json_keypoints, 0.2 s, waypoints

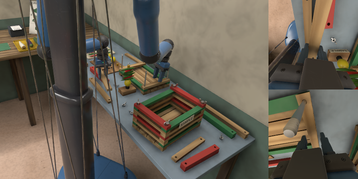R 492 -182 88, -17 10 -98, -50 -87 0, 42. L 308 116 103, 0 0 -100, 74 -68 0, 29. Base. Camera -766 -568 843, 77 33 -55, 43 -90 7
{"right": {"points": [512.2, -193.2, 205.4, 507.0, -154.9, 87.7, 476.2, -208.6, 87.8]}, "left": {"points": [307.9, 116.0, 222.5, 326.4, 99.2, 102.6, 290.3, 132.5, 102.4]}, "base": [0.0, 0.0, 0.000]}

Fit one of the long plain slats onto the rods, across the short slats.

{"right": {"points": [501.6, -214.2, 285.9, 510.8, -183.7, 166.1, 479.6, -237.2, 166.1]}, "left": {"points": [372.3, 74.4, 300.8, 374.1, 64.7, 180.7, 369.7, 84.2, 180.8]}, "base": [0.0, 0.2, 0.000]}
